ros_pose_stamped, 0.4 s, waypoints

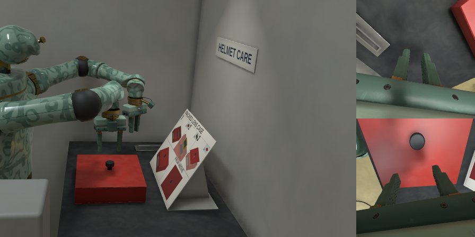R 434 34 171, 2 -5 -100, 96 29 0, 60. L 516 357 143, 2 1 -100, -69 -73 -2, 23. Base. Camera 531 -1320 704, 10 95 -28, 99 -8 9
right_pose: {position: {x: 0.4340, y: 0.0337, z: 0.1709}, orientation: {x: 0.594, y: 0.804, z: -0.014, w: 0.021}}
right_gripper: {position: 0.0599}
left_pose: {position: {x: 0.5163, y: 0.3569, z: 0.1433}, orientation: {x: -0.929, y: 0.371, z: -0.006, w: 0.006}}
left_gripper: {position: 0.0227}
base: {forward: 0.0000, left: 0.0000, turn_left: 0.000}

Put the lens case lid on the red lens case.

right_pose: {position: {x: 0.4297, y: -0.0178, z: 0.2046}, orientation: {x: 0.594, y: 0.804, z: -0.016, w: 0.021}}
left_pose: {position: {x: 0.5164, y: 0.3568, z: 0.1434}, orientation: {x: -0.929, y: 0.371, z: -0.006, w: 0.006}}
base: {forward: 0.0001, left: 0.0000, turn_left: 0.000}
